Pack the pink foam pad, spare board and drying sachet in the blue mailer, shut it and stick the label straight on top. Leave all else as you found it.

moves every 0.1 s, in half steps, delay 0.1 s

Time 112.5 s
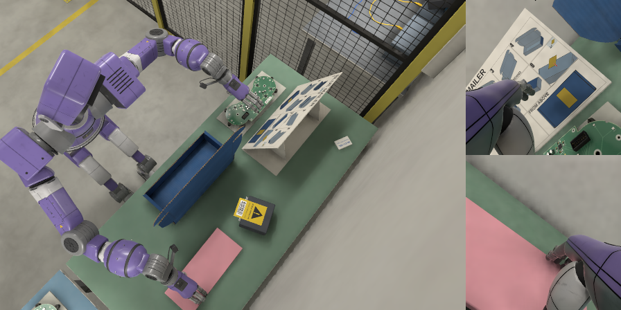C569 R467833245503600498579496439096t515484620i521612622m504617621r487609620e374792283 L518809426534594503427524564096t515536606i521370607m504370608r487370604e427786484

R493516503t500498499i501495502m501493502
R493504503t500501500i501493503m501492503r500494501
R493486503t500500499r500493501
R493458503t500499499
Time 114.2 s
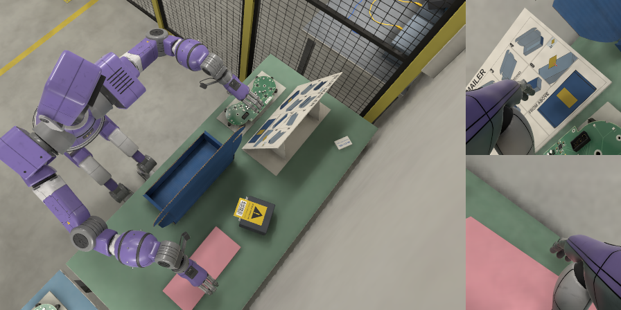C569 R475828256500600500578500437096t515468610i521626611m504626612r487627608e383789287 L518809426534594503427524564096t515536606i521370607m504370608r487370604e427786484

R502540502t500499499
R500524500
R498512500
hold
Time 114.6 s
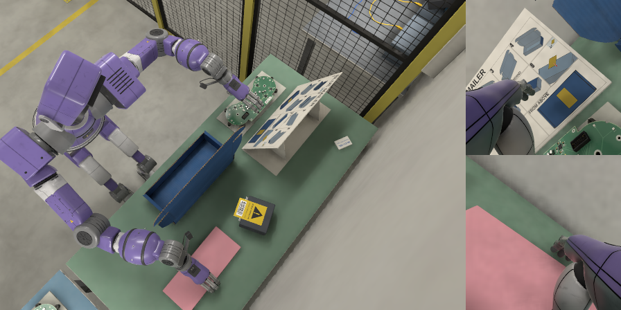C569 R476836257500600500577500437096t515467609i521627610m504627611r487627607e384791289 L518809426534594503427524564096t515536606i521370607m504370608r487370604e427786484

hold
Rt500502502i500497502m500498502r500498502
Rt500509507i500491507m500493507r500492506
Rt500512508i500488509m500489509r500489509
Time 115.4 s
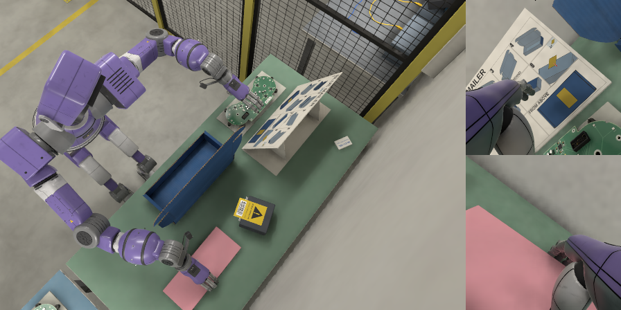C569 R476836257500600500578500437096t515473616i521619616m504619618r487618616e384791289 L518809426534594503427524564096t515536606i521370607m504370608r487370604e427786484

Rt500505501i500494503m500496502
Rt499505502i500493504m500495503
Rt499506503i500493504
Rt499508504i500492504m500496502r501498501
Rt499509504i500491504m500495502
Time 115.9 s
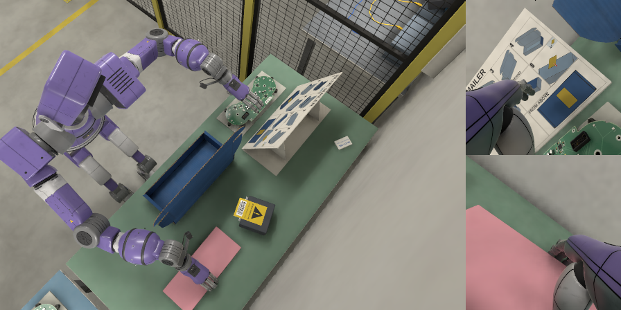C569 R476836257500600500577500437096t515475615i521618617m504618618r487618615e384791289 L518809426534594503427524564096t515536606i521370607m504370608r487370604e427786484

Rt499511504i500490504
R500496500t499512505m500494502r500497501
R500488500t499512505i500489505
R495474493
R488460487
R482448478
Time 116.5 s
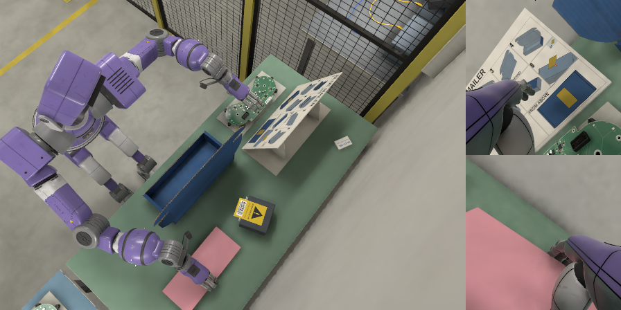C569 R476833257500600500577500437096t515476616i521618617m504617619r487617615e384791289 L518809426534594503427524564096t515536606i521370607m504370608r487370604e427786484

R479444473
R486460481
hold
R500500500
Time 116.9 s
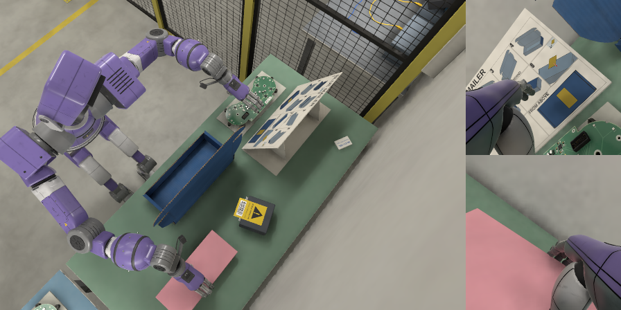C569 R472823252500600500577500437096t515476616i521618618m504617619r487617615e381788285 L518809426534594503427524564096t515536606i521370607m504370608r487370604e427786484

hold
R496496497
R475476481496500497500
R451454461495500495500
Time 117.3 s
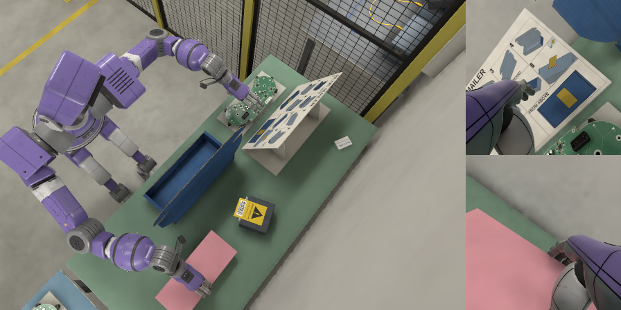C569 R472823252500600500578500437096t515476616i521618618m504617619r487617615e381788285 L518809426534594503427524564096t515536606i521370607m504370608r487370604e427786484

R433446450493500493500e431496457
R429452449493500493500e426494461
R426460444494500491500
R426468442494500491500
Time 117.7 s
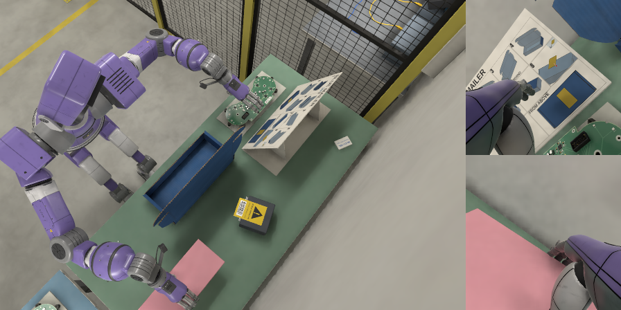C569 R458812242506600495577492437096t515476616i521618618m504617619r487617615e368787277 L518809426534594503427524564096t515536606i521370607m504370608r487370604e427786484

R422480441493500493500
R420486441493500493500
R419492439494500491500
R421498439494500491500
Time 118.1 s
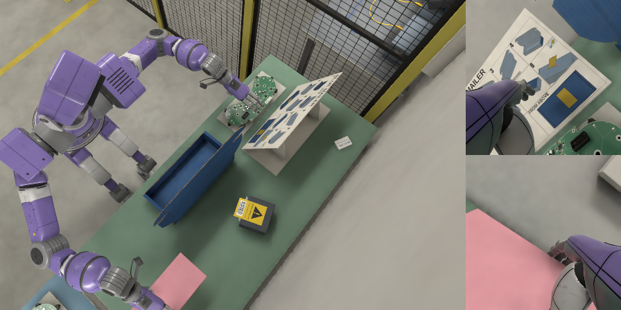C569 R443808229512599490577484438096t515476616i521618618m504617619r487617615e352788272 L518809426534594503427524564096t515536606i521370607m504370608r487370604e427786484

R419506437494500491500
R428510444494500491500
R450508463
R480502486
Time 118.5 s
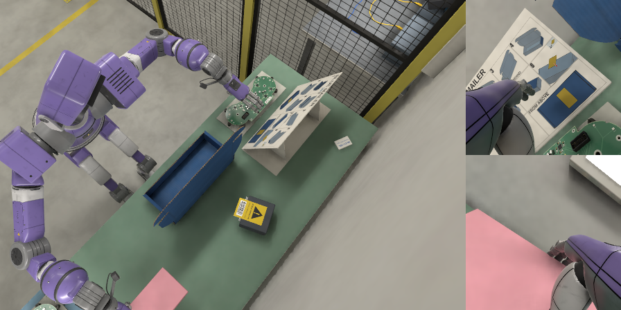C569 R427809217519597485575476439096t515476616i521618618m504617619r487617615e337788271 L518809426534594503427524564096t515536606i521370607m504370608r487370604e427786484

hold
R502500500i499489504m501494501r500496502
hold
hold
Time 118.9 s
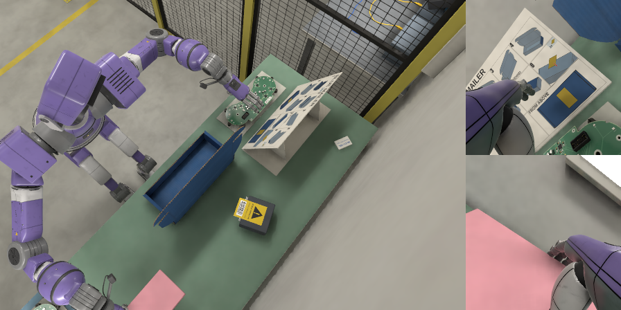C569 R426809216519597485575476439096t515476616i521617618m504617619r487617616e335788271 L518809426534594503427524564096t515536606i521370607m504370608r487370604e427786484

B496502500
B485506499
B470512498
R496494507498500500500 B457518497
